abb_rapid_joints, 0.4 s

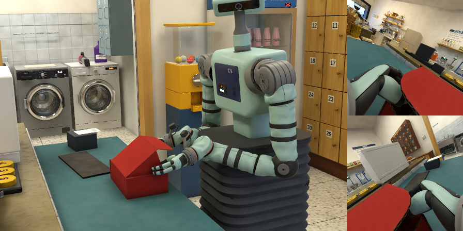R joints -2 13 -42 117 -43 -75 169, 425 -113 98, 88 38 -29, 40 -92 0, 0, tips 11 32 104, 14 46 106, 5 38 54. L joints -3 9 -41 116 -45 -72 166, 425 97 94, 87 -39 -30, -40 -91 0, 23, tips 12 -22 104, 18 -57 105, 3 -57 106. Torso joints 262. Base. Camera 874 1444 588, -35 -91 -21, -93 37 -2
T_ROB_R: MoveAbsJ [-1.8,12.7,-42.1,117.5,-42.6,-75.2,168.7], vmax, fine, tool0;
T_ROB_R: g_MoveTo 0.0;
T_ROB_R: Set_thumb [10.7,32.4,104.2];
T_ROB_R: Set_index [13.8,45.8,106.0];
T_ROB_R: Set_middle [5.3,37.9,53.5];
T_ROB_L: MoveAbsJ [-3.1,8.5,-41.5,115.7,-45.4,-72.4,166.0], vmax, fine, tool0;
T_ROB_L: g_MoveTo 22.9;
T_ROB_L: Set_thumb [11.8,-21.7,104.1];
T_ROB_L: Set_index [18.3,-57.1,105.0];
T_ROB_L: Set_middle [3.3,-57.3,105.6];
Set_torso [262.2];
Set_base [0.0,0.0,0.0];

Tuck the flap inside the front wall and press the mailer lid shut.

T_ROB_R: MoveAbsJ [-1.6,12.8,-42.1,117.3,-42.1,-75.0,168.4], vmax, fine, tool0;
T_ROB_R: Set_thumb [10.7,38.6,102.0];
T_ROB_R: Set_index [15.0,38.8,104.0];
T_ROB_R: Set_middle [5.4,37.7,54.7];
T_ROB_L: MoveAbsJ [-4.7,9.0,-42.1,117.3,-46.1,-72.5,165.9], vmax, fine, tool0;
T_ROB_L: g_MoveTo 22.1;
T_ROB_L: Set_thumb [12.1,-21.8,104.0];
T_ROB_L: Set_index [18.0,-56.5,104.8];
T_ROB_L: Set_middle [3.3,-56.4,105.6];
